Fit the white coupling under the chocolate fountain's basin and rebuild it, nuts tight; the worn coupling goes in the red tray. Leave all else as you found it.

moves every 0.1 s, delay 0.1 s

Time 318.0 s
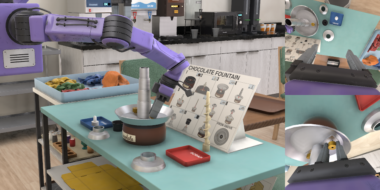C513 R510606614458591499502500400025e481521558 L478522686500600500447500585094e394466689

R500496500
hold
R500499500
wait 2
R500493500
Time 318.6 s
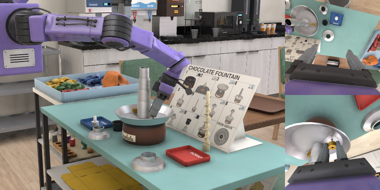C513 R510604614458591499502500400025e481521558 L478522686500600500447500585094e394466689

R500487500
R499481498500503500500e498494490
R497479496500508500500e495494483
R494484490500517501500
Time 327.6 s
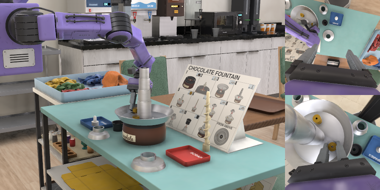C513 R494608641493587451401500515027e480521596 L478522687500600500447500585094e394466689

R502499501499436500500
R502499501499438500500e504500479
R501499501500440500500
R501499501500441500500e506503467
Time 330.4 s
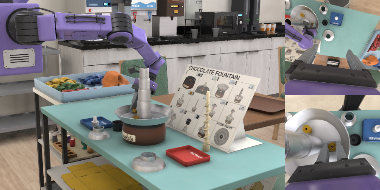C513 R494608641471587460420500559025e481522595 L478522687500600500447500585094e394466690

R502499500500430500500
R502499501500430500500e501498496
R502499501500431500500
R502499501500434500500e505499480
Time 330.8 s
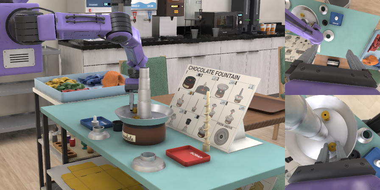C513 R494608641507587451401500486025e481521595 L478521686500600500447500585094e394466690

R501499502500436500500
R501499502499438500500e506502469
R501499502499439500500
R501499502499440500500e505505458
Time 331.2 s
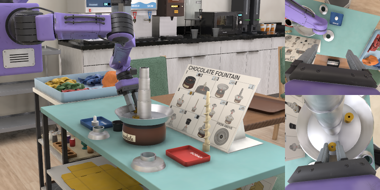C513 R495608642538587468435500424025e483521586 L478521686500600500447500585094e394466690

R501499502499441500500
R501499502499447500500e501506455
R500500501499458500511
R500499501500484500500
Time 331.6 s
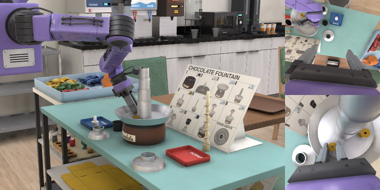C513 R495608642550587495490500400034e483523572 L478521686500600500447500585094e394466690

R499499500500513500500
R499499500500542500500e500499538
R498499500499561500500
R498499500499571500500e495498555
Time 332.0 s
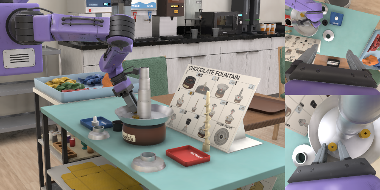C513 R495608642546587481462500407036e483522579 L478522686500600500447500585094e394466690

R498499500500575500500
R497499499500577500500e492497542
R497500499500577500500
R497499499500577500500e494501521
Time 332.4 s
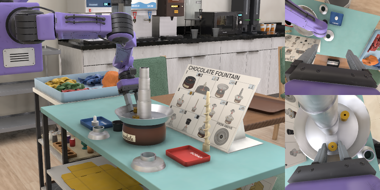C513 R495608642516587453405500468036e481521593 L478522687500600500447500585094e394466690

R498499500500577500500
R498500500500577500500e500507500
R498500500500574500500
R498500501500565501500
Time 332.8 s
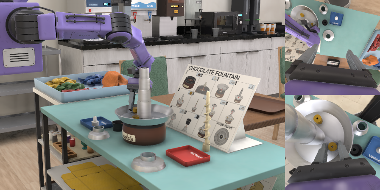C513 R494608641475587457414501551036e480522596 L478522687500600500447500585094e394466690

R499499501501551501481
R499500500500521500500
R500499500500490500500e499501504
R501499499500458500500
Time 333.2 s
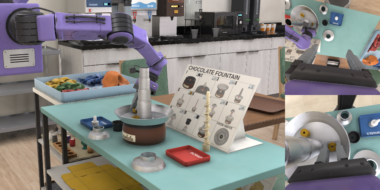C513 R494608642461587469438500578025e481522593 L478522686500600500447500585094e394466690

R502499500500439500500e496501515 Le500500500
R502499500500428500490
R502499501500425500500e500498501 Le500500500
R502499501500425500500
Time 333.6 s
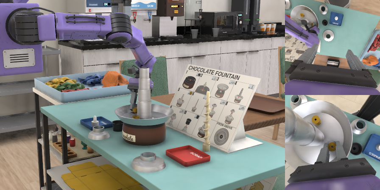C513 R494608641491587451401500517025e480521596 L478521687500600500447500585094e394466690

R502499501500427500500e505500481
R501499502500429500500
R501499502500431500500e507503466 Le500501500
R501499502500433500500
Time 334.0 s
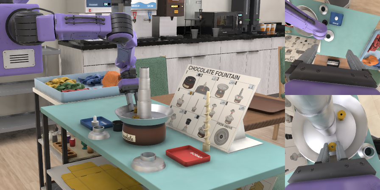C513 R495608642530587460420500440025e482521589 L478522686500600500447500585094e394467690

R501499502500436500500e505506456
R501499502500442500500
R501500501500451500500
R500500501500467500500
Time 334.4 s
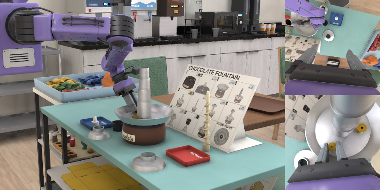C513 R495608642548587487475500403025e483522576 L478521686500600500447500585094e394466690

hold
R500500500
R500500500500498500500
hold
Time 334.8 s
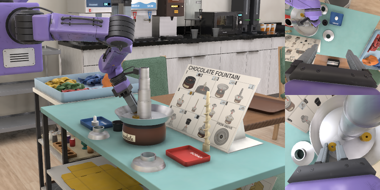C513 R495608642549587495490500401025e483522572 L478522687500600500447500585094e394466690

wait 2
R500500500500512500511e500504510
R499499500500527500500
R499499500500545500500
R498499500500559500500e497496546
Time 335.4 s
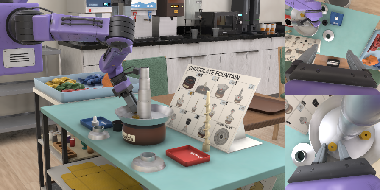C513 R495608642548587487474500404036e483523577 L478522686500600500447500585094e394466690

R498499500500567500500
R498499500500571500500e493497544
R498499499499573500500e492498537
R498499499499573500500 Le500500498
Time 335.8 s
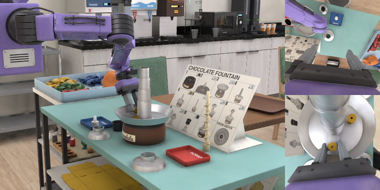C513 R495608642527587458416500446036e481521592 L478522687500600500447500585094e394466690

R497500499500573500500
R497500500500573500500
R498499501500573500500e500502500
R498499501500571500500
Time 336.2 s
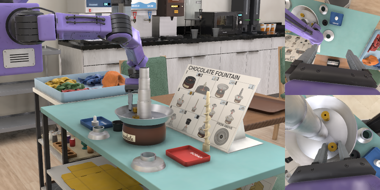C513 R494608641487587452403500526036e480522596 L478522687500600500447500585094e394466689

R498500501500562500500e505504483
R499500500500548500481
R499500500500520500500
R500500499500491500500
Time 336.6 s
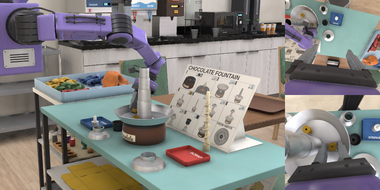C513 R494608642460587470440500580025e481522591 L478522686500600500447500585094e394466689

R501499499500463500500e497502514
R502499499500445500500
R502499500500435500500
R502499500500431500500e499497505 Le500500501
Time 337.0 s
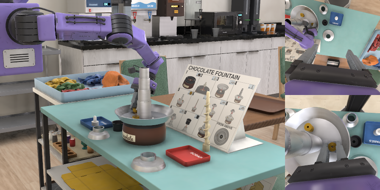C513 R494608642474587457415500552025e480522596 L478522687500600500447500585094e394466689

R502499501500430500500
R502499501500431500500e504500487 Le500500502
R502499501500433500500
R501499501500436500500e506502474
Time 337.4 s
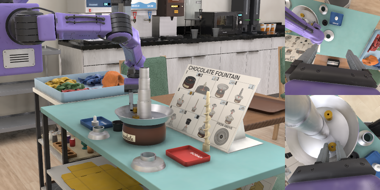C513 R495608641512587452403500477025e481521593 L478522686500600500447500585094e394466690

R501499502500437500500
R501499502500439500500e506504462
R501499502500439500500
R500499502499441500500e503507452
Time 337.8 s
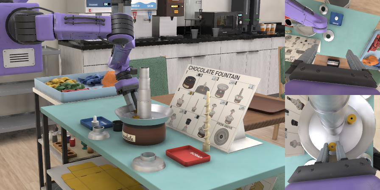C513 R495608642540587471441500419025e483522582 L478522686500600500447500585094e394467690

R500500502500447500500
R500500501500458500511
R500499501500484500500
R499499500500513500500e500501512
